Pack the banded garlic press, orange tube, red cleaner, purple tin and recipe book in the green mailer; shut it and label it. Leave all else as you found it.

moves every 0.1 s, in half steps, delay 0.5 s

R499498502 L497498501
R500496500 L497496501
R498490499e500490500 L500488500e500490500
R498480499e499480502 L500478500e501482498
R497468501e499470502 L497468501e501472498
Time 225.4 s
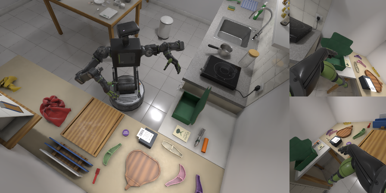C559 R461753412587548514510509401096t515488623i521606624m504606625r487607622l472604602e372786457 L568736453481542411402501521096t515512623i521394624m504394625r487393622l472396602e601751548

R499460502e500462500 L497460501e500462500
R499452502e501454498 L500452500e498452504
R497444501e502450496 L500444500e497442505
R498446499e502450496 L497446501e498446504
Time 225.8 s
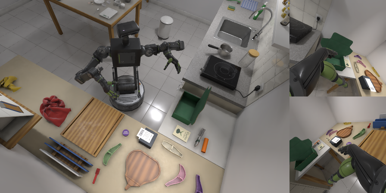C559 R461751412587548514510509401096t515488623i521606624m504606625r487607622l472604602e372783457 L568733453481542411402501521096t515512623i521394624m504394625r487393622l472396602e601749548

R498454499e501456498 L497452501e500454500
R499458502e500460500 L497456501e500460500
R499460502e500462500 L500460500e500462500
R499462502e499462502 L499462502e501464498
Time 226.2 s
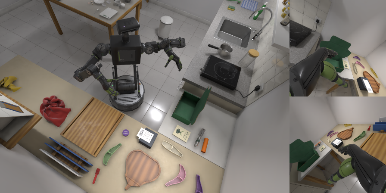C559 R461741412587548514510509401096t515488623i521606624m504606625r487607622l472604602e372774456 L569724453481542411402501521096t515512623i521394624m504394625r487393622l472396602e600739548

R497456501e499458502 L499454502e500458500
R497456501e499456502 L497454501e501458498
R497456501e500456500 L497456501e501458498
R499456502e500456500 L497456501e500456500
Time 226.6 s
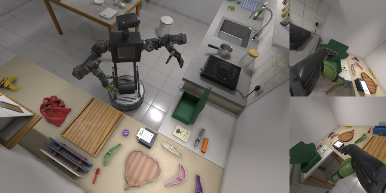C559 R461733412587548514510509401096t515488623i521606624m504606625r487607622l472604602e372767456 L568715453481542411402501521096t515512623i521394624m504394625r487393622l472396602e600731548

R499452502e500454500 L499454502e499456502
R499454502e500456500 L499454502e500456500
R497452501e500454500 L497452501e500454500
R497454501e500456500 L497454501e501456498
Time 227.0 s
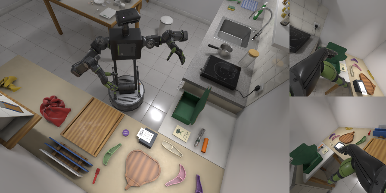C559 R460723412587548514510509401096t515488623i521606624m504606625r487607622l472604602e372756456 L568705453481542411402501521096t515512623i521394624m504394625r487393622l472396602e601720548

R499456502e500456500 L499454502e501458498
R499456502e500456500 L499454502e500458500
R499454502e500456500 L498454504e499456502
R496456503e500458500 L496456503e500458500
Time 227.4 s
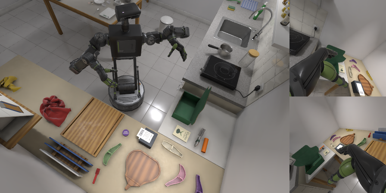C559 R461713412587548514510509401096t515488623i521606624m504606625r487607622l472604602e372746456 L568695453481542411402501521096t515512623i521394624m504394625r487393622l472396602e600710548

R496458503e500462500 L496458503e501462498
R498466504e499466502 L499466502e502468496
R499474502e497472505 L498472504e503480495
R499484502e495480504 L498484504
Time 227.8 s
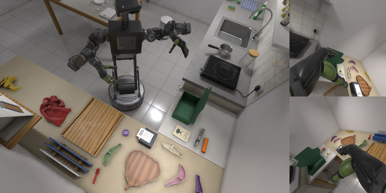C559 R461705412587548514510509401096t515488623i521606624m504606625r487607622l472604602e372739456 L569687452481542411402501521096t515512623i521394624m504394625r487393622l472396602e600703548

Re496494503
R498498504
hold
hold
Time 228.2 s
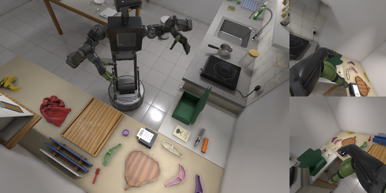C559 R461697412587548514510509401096t515488623i521606624m504606625r487607622l472604602e372729456 L568679453481542411402501521096t515512623i521394624m504394625r487393622l472396602e601694548

hold
B501500499
B502501494
B505501486
B508502477
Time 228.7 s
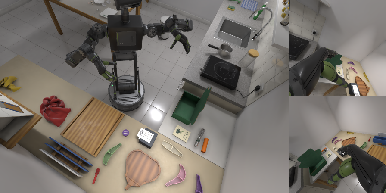C559 R461696412587548514510509401096t515488623i521606624m504606625r487607622l472604602e371728457 L568679453481542411402501521096t515512623i521394624m504394625r487393622l472396602e601694547

B511502470
B514503463
B516503456
B519503449
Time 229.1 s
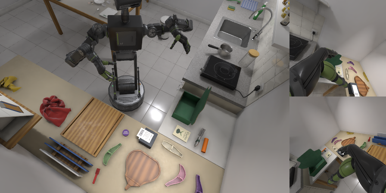C559 R459696411587548512509509401096t515488623i521606624m504606625r487607622l472604602e370728458 L567678450479542411403501523096t515512623i521394624m504394625r487393622l472396602e602694544

B521503443
B523504437
B525505432
B527505428
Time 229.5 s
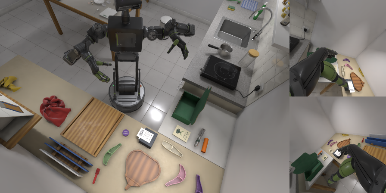C559 R449696408588548504500509400096t515488623i521606624m504606625r487607622l472604602e366728461 L561678437472542414405501532096t515512623i521394624m504394625r487393622l472396602e603694530

B528504424
B529504421
B530505418
B530505416
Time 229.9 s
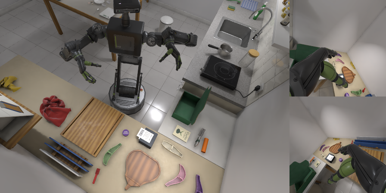C559 R429696404587548488482509402096t515488623i521606624m504606625r487607622l472604602e357728471 L544678413457542420412501548096t515512623i521394624m504394625r487393622l472396602e602694499

B531504415
B531504416
B531505417
B530505418
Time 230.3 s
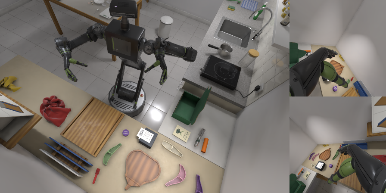C559 R399696405581548466457509410096t515488623i521606624m504606625r487607622l472604602e347728490 L513678384438542434428501569096t515512623i521394624m504394625r487393622l472396602e590694448

B530505419
B529504423
B527504427
B525504430
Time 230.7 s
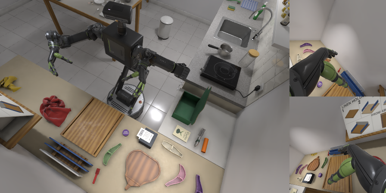C559 R375696412572548449439509422096t515488623i521606624m504606625r487607622l472604602e342728504 L481679366425542449445501583096t515512623i521394624m504394625r487393622l472396602e573694416

B523504435
B522504441
B520504447
B517503453
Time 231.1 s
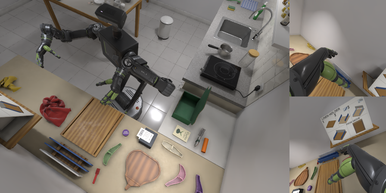C559 R349696427556548432420509440096t515488623i521606624m504606625r487607622l472604602e342728527 L439679355414542471468501595096t515512623i521394624m504394625r487393622l472396602e537694375

B514503460
B512502468
B509502476
B506501483
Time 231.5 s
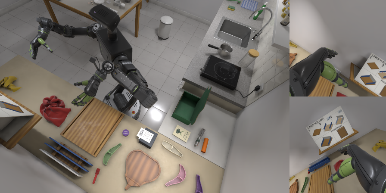C559 R334696441543548423411509456096t515488623i521606624m504606625r487607622l472604602e345728540 L409678354410542487486501599096t515512623i521394624m504394625r487393622l472396602e509694356

B503501491
hold
hold
hold
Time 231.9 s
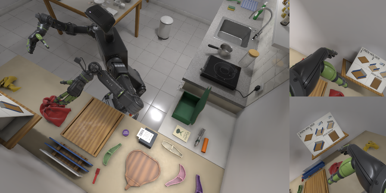C559 R326696450535548419407509465096t515488623i521606624m504606625r487607622l472604602e347728548 L392678356409542496496501600096t515512623i521394624m504394625r487393622l472396602e492694348

hold
hold
hold
Lr500502500
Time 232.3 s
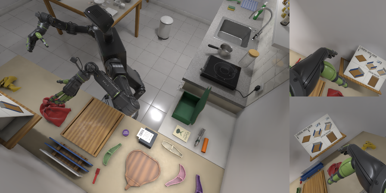C559 R325696451533548419406509467096t515488623i521606624m504606625r487607622l472604602e348728549 L390678356409542497498501600096t515512623i521394624m504394625r487393622l472396602e490694347

Li501500500m501500500r500520501l501508504
Li502500500r501552487l503537506
Lm502500500r502563458l507561486
Li502500500r502543447l507555457
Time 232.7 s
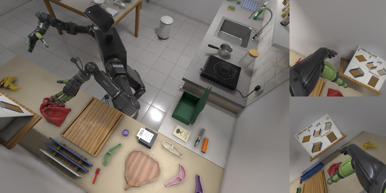C559 R325696451534548419406509467096t515488623i521606624m504606625r487607622l472604602e348728549 L390678356409542497498501600096t515512623i521394624m504394625r487393622l472396602e490694347

Lr502516459l505528453
Lr501502485
Lr500500498l500499493
L503500499t500499500i500502501r500500497l500499497
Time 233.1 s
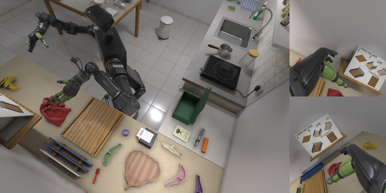C559 R325696451534548419406509467096t515488623i521606624m504606625r487607622l472604602e348728549 L390678356409542497498501600096t515512623i523395624m505394625r488444608l474433608e490694347

L503514477501498498500t500498501i500501501m500502500r500499497l500500498
L502532449501496498500t500496501i500503501m500504500l500500498
L502548427504494497500t500494501i500505501m500504500r500500499l500500499
L503558416505492496500i500503500m500504500
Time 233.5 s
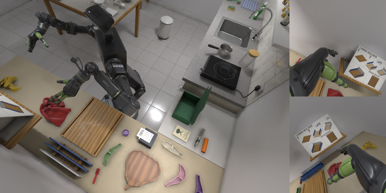C559 R325696451534548419406509467096t515488623i521606624m504606625r487607622l472604602e348728549 L390678356409542497498501600096t515512623i524395624m506394625r490461569l479461562e490694347

L507564416506488492500t500491502m500503500r500500499e474606511
L512564421505484491500t500482503i500503501m500508501r500500497l500500498e493578519
L516564425506482489500t500499500i500497498m500504500r500499500l501500500e502562519
L518566426508482488500t500502499i500501498m500505500r500500501e506548519
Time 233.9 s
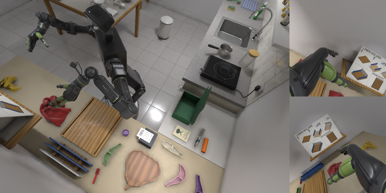C559 R325696452534548419406509467096t515488623i521606624m504606625r487607622l472604602e348728549 L390684347410543496496500600095t515508624i524400626m506397625r490460566l479461560e483712344

L520570427509480487500t500506498i500496498l500500501e510536516
L522570431509478487500t500501499i500501499m500504500e511526514
L525572434510476485500t500498500i500504500e510518512
L528572438511474483500t500497500i500504500m500504500e510510507
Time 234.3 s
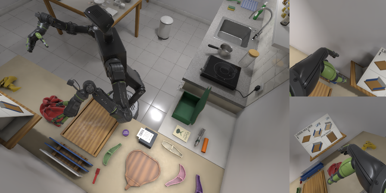C559 R325696451534548419406509467096t515488623i521606624m504606625r487607622l472604602e348728549 L392697331413548491488496599077t515496626i523405628m506403626r490460565l478461558e480729346

L530574441513472484500t500496500i500504500e509506505
L531574444513472484500i500504500m500504500e505502503
L534574448514472482500t500497500i500504500e504496500
L535574450515472481500t500497500i500504500m500505500
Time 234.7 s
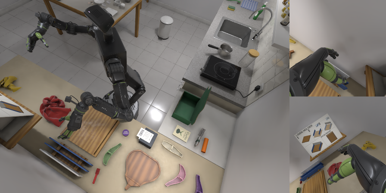C559 R325696451534548419406509467096t515488623i521606624m504606625r487607622l472604602e348728549 L397715312421558481471490595079t515500625i523405626m506407625r490460566l478461559e482739351

L536572453515470481500t500497500i500504500
L536572456512470481500t500497500i500504500m500504500
L536570460512472481500t500497500i500504500
L535568462514472482500t500497500i500504500m500503500e487488491
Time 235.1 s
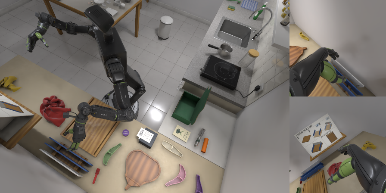C559 R325696451534548419406509467096t515488623i521606624m504606625r487607622l472604602e348728549 L404732299433570473451486586070t515496625i523411626m506411625r490460566l478461559e483740352

L537566463514470482500t500497500
L538566466514470482500t500497500i500503500m500503500
L537568467515472481500t500496500
L538568470515472481500i500503500m500504500
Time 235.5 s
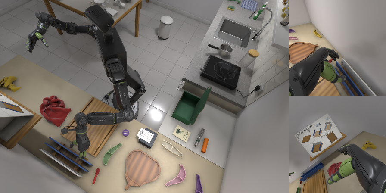C559 R325696451534548419406509467096t515488623i521606624m504606625r487607622l472604602e348728549 L411747290448579468434486574063t515493625i523415626m506415626r490460566l478461559e483739351

L538566470514472482500t500496500
L537566472514472482500t500493499i500504500m500504499r500500499
L539564473514472482500t501480497i500510499m500510498r500500497l501500498
L536562474514472482500t500497500i500502500m500503500r499500500l501500500
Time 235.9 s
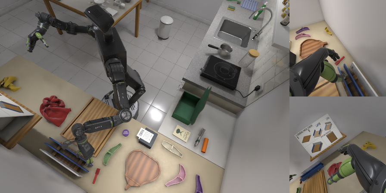C559 R325696451534548419406509467096t515488623i521606624m504606625r487607622l472604602e348728549 L419762281467589468418489556056t515490625i523419626m506418626r490460566l478461559e479737349

L531552480510478485500t500493499i500505499m500504499r500500498l501500499
L521536486506484489500t499508501i500497500m501496501r500500502l500500501
L512516495503492495500l500500501
hold
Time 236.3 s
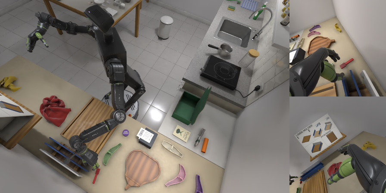C559 R325696451533548419406509467096t515488623i521606624m504606625r487607622l472604602e348728549 L429779273488596474406497534041t515480624i523424625m506424625r490460565l478461559e466740348

L503496504m500499500
hold
hold
hold
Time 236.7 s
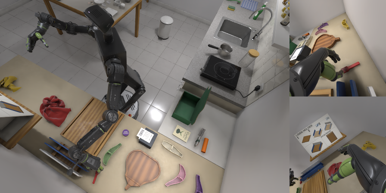C559 R325696451534548419406509467096t515488623i521606624m504606625r487607622l472604602e348728549 L434788270498598479402503522040t515480624i523425625m506425625r490460566l479461559e455739348

hold
L502494505
hold
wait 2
L503520499m500501500
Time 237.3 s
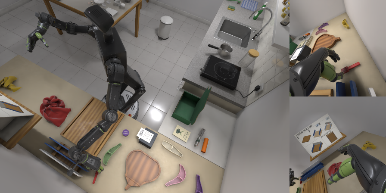C559 R325696451534548419406509467096t515488623i521606624m504606625r487607622l472604602e348728549 L435788270498598479403503522043t515482624i523424625m507424625r490460566l479461560e455740348

L505542496t500499500m499500500
L505552496t501494500i500502500m500502500r500500499l500500499
L505548496t500499500i500499500m500499500r500499500l501500500
L503542499i500501500m500501500r500499500l501500500
